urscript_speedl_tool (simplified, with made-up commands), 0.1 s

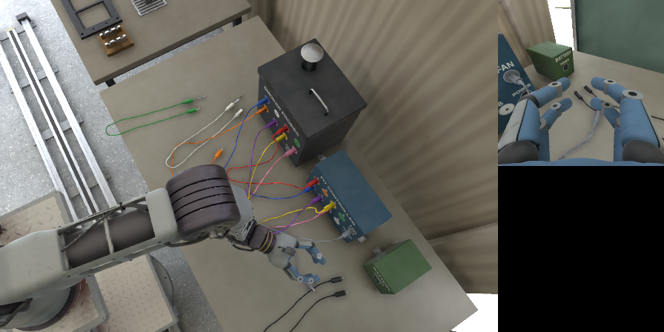R 188 1053 55, 85 35 -40, -42 0 -91, 30, tips 19 -23 147, 18 23 147, -18 23 147, -18 -23 146. Base. Camera 1175, 0 95 32, 100 0 0

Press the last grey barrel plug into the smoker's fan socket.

speedl(in_tool([-0.048, 0.049, 0.011, -0.59, -0.02, 0.22]), a=5)
rq_move(194)
set_thumb([0.000, 0.000, 0.000])
set_index([0.000, 0.000, 0.000])
set_middle([0.000, 0.000, 0.000])
set_ring([0.000, 0.000, 0.000])
set_base([0.000, 0.000, 0.00])
